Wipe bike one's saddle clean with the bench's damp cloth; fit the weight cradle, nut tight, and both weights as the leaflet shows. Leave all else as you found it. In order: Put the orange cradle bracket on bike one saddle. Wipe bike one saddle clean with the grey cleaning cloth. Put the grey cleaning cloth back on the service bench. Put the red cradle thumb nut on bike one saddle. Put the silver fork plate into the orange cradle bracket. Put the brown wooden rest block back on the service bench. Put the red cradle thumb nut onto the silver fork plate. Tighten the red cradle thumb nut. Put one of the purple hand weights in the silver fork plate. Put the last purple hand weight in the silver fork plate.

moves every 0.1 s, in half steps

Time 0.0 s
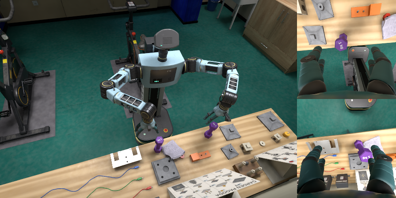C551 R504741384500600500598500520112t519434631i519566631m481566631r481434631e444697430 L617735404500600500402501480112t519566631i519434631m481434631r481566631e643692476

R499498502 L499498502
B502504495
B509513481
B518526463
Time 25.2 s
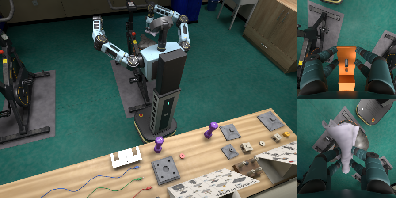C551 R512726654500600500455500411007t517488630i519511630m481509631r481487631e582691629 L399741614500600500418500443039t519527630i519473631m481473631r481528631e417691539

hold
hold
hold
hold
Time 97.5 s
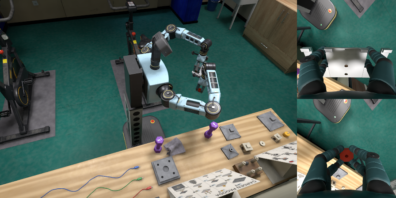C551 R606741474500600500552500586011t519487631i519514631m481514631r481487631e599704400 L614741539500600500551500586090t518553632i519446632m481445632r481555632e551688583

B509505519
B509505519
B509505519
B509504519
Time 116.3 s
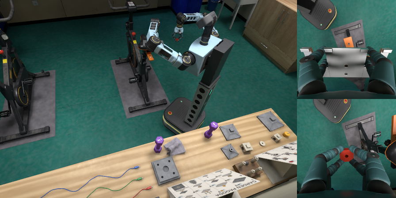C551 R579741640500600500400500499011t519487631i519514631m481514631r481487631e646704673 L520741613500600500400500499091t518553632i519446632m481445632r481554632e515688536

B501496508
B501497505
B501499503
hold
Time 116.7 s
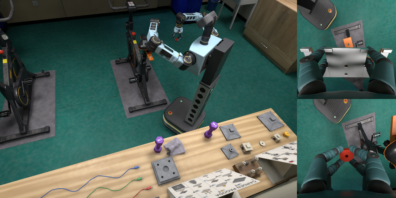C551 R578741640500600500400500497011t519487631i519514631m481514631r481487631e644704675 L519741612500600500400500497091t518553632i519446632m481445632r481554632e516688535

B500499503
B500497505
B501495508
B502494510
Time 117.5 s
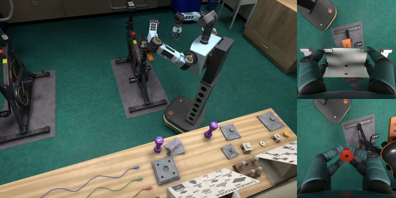C551 R575741641500600500400500492011t519487631i519514631m481514631r481487631e639704679 L517741610500600500400500491091t518553632i519446632m481445632r481554632e519688533

B502491517
B502491518
B502491518
B502491517
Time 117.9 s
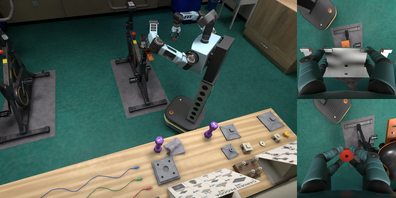C551 R573741642500600500401500487011t519487631i519514631m481514631r481487631e634704683 L516741608500600500401500486091t518553632i519446632m481445632r481554632e522688531

B502491516
B502492515
B502493514
B502494512
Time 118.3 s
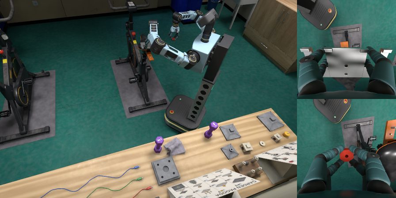C551 R570741642500600500402500483011t519487631i519514631m481514631r481487631e630704686 L516741606500600500402500482091t518553632i519446632m481445632r481554632e524688529

B501495509
B501496507
B500498504
hold
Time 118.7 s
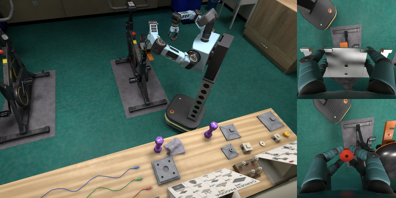C551 R569741643500600500402500480011t519487631i519514631m481514631r481487631e628704688 L515741605500600500402500480091t518553632i519446632m481445632r481554632e525688529

B500499502
B501498504
B501497506
B501496508
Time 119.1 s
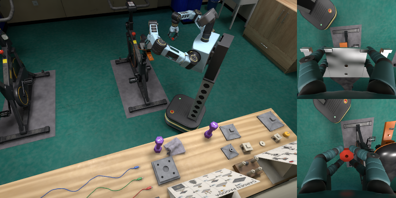C551 R568741642500600500402500479011t519487631i519514631m481514631r481487631e627704688 L515741604500600500402500479091t518553632i519446632m481445632r481554632e526688528

B501494511
B502493513
B502492514
B502492516
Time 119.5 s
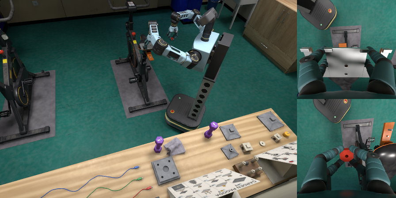C551 R567741643500600500403500477011t519487631i519514631m481514631r481487631e623704691 L515741603500600500403500476091t518553632i519446632m481445632r481554632e528688527

B502491517
B502491518
B502491518
B502491518
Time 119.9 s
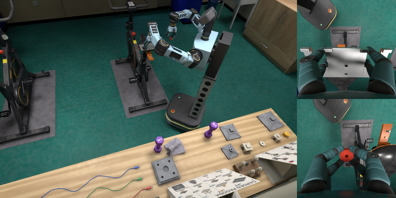C551 R564741643500600500404500472011t519487631i519514631m481514631r481487631e618704694 L514741601500600500404500471091t518553632i519446632m481445632r481554632e531688526

B502491517
B502491516
B502492514
B502493513
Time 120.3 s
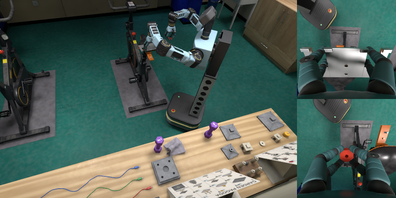C551 R561741643500600500406500467011t519487631i519514631m481514631r481487631e613704696 L513741599500600500406500467091t518553632i519446632m481445632r481554632e534688524

B502494511
B501495509
B501497507
hold
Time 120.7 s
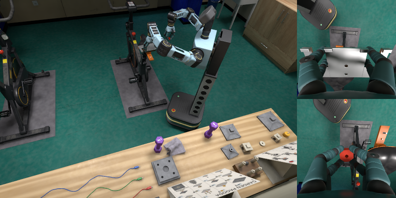C551 R559741643500600500407500464011t519487631i519514631m481514631r481487631e610704698 L513741598500600500407500464091t518553632i519446632m481445632r481554632e536688524

B500499502
B500498504
B501497506
Lm500544497r500458497 B501497505
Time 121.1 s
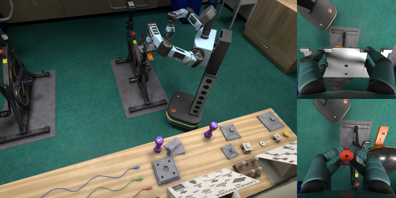C551 R559741643500600500407500463011t519487631i519514631m481514631r481487631e609704698 L513741596500600500407500463091t518553632i519446632m481445632r481554632e536688523

hold
hold
hold
hold
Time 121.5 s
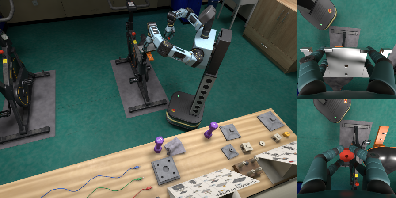C551 R558741643500600500407500463011t519487631i519514631m481514631r481487631e608704699 L513741597500600500407500462091t518553632i519446632m481445632r481554632e536688523

hold
hold
L512524495502502501500
L524552489502504501500
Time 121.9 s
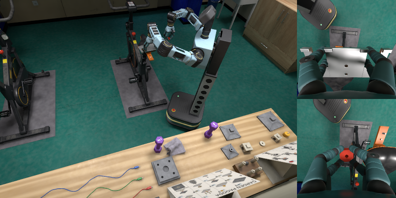C551 R558741643500600500407500463011t519487631i519514631m481514631r481487631e608704698 L513741597500600500407500462091t518553632i519446632m481445632r481554632e536688523

L537588482503506503500
L542610477503506503500
L547622477503508503500
L549624477504508501500
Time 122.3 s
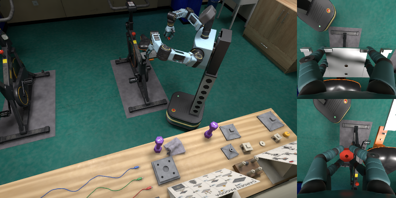C551 R558741643500600500407500463011t519487631i519514631m481514631r481487631e608704698 L519760593498600502406499466091t518553632i519446632m481445632r481554632e535693518

L544610480504508501500
L538588484
L524554489502504501500
hold
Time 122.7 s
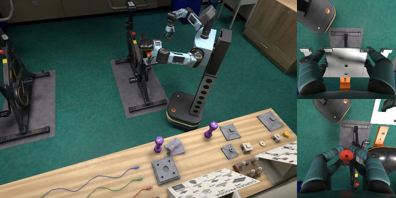C551 R558741643500600500407500463011t519487631i519514631m481514631r481487631e608704698 L525774591498600503405499469091t518553632i519446632m481445632r481554632e533699516

L507506498
hold
hold
hold
L496496520
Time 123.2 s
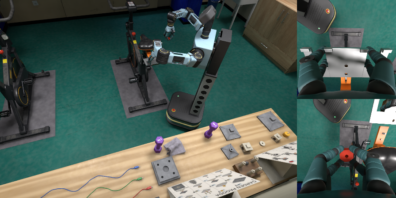C551 R558741643500600500407500463011t519487631i519514631m481514631r481487631e608704698 L525775591498600503405499469091t518553632i519446632m481445632r481554632e533700516

L489496545
L481498571502502499500e493504573
L475498589
L476498587
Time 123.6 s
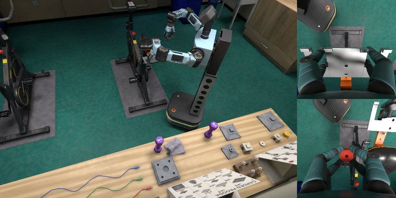C551 R558741643500600500407500463011t519487631i519514631m481514631r481487631e608704698 L523775598499600503405500470091t518553632i519446632m481445632r481554632e532701525

L479498575
L485500556
L487504548t499475500i500541497m500543497
L491512543
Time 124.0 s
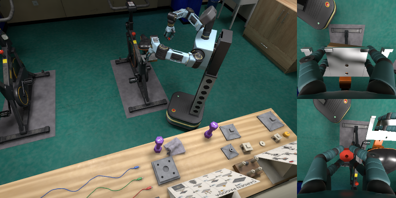C551 R559740641500600501407500462011t519487631i519514631m481514631r481487631e608704698 L519775607499600504405500469091t521553632i519447632m481447632r481553633e532702534

L498520533
L503518511
L502522507
hold
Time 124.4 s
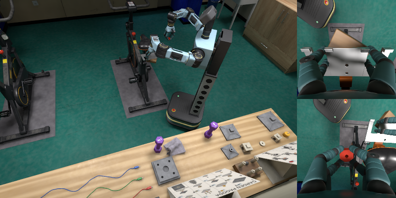C551 R559741643499600500407500463011t519487631i519514631m481514631r481487631e608704698 L519776611498600502405499469091t521555631i519447632m481448632r481554632e533703537

L499520510
hold
hold
L499514510
L499508510
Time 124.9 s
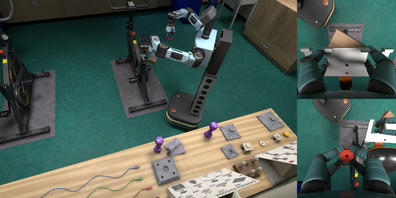C551 R559741642499600500407500463011t519487631i519514631m481514631r481487631e608704698 L519776611497600502405498469091t521555631i519447632m481448632r481554632e533703538

L501504511
L503502509
L503508509
L503514509
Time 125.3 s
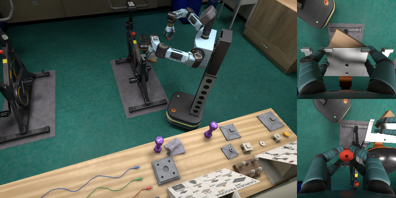C551 R558741643500600500407500463011t519487631i519514631m481514631r481487631e608704698 L519776611498600502405499469091t521555631i519447632m481448632r481554632e533703537

L503518509
L503520509
hold
hold
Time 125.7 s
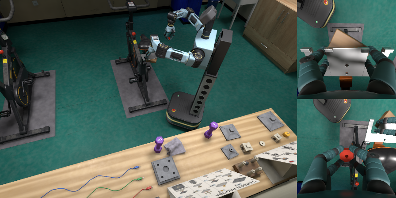C551 R559741643499600500407500463011t519487631i519514631m481514631r481487631e608704698 L519776611497600502405498469091t521555631i519448632m481448632r481554632e533703537

L501512511
L501506511
L499502510
L496500507
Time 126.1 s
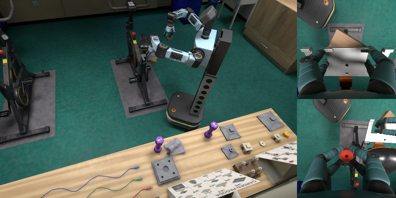C551 R558741643500600500407500463011t519487631i519514631m481514631r481487631e608704698 L519776611498600502405498470091t521555631i519448632m481448632r481554632e533703537

L496506507
L498512508
L500518508
L500520508
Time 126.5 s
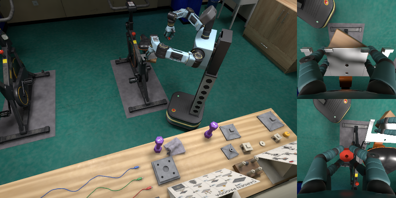C551 R559741643499600500407500463011t519487631i519514631m481514631r481487631e608704698 L518776611498600502405499470091t521555631i519448632m481448632r481554632e532703537

hold
hold
L498514508
L498508508
L500504506
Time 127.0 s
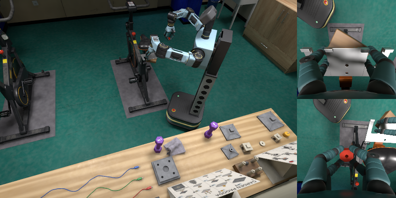C551 R559741643500600500407500463011t519487631i519514631m481514631r481487631e608704698 L518776611497600502405498470091t521555631i519448632m481448632r481554632e533703537

L502502507
L503508505
L502514507
L502518507
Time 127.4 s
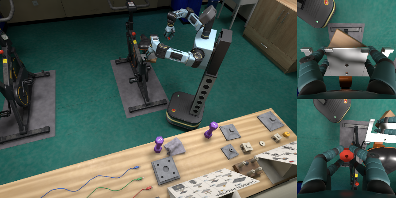C551 R558741643500600500407500463011t519487631i519514631m481514631r481487631e608704698 L518776611498600502405499470091t521555631i519448632m481448632r481554632e532703537

L502520507
L502520507
hold
hold
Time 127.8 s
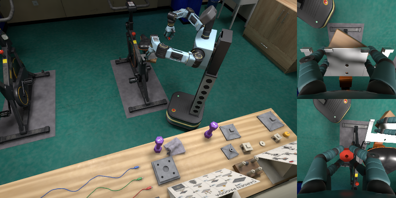C551 R559741643499600500407500463011t519487631i519514631m481514631r481487631e608704698 L519776611497600502405498470091t521555631i519448632m481448632r481554632e533703537

L502514507
L502506507
L499502510
L500500513
L500506513
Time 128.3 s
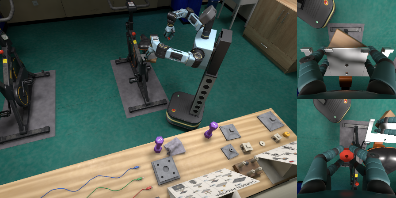C551 R558741643500600500407500463011t519487631i519514631m481514631r481487631e608704698 L518776611498600502405498470091t521555631i519448632m481448632r481554632e533703537

L500512513
L500518513
L500520513
hold
